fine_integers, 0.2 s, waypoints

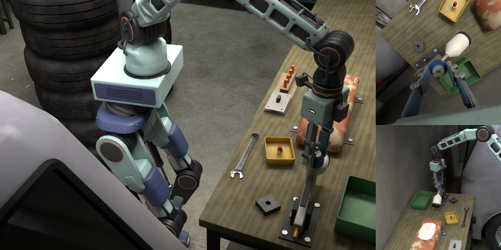R 559 -275 188, 0 0 -100, 53 85 0, 45. Base. Camera 495 -1119 899, -23 76 -61, 96 26 -4
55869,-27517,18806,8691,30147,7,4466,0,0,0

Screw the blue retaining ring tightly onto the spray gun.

55874,-27545,18826,15602,27223,-6,3534,-6,7,0
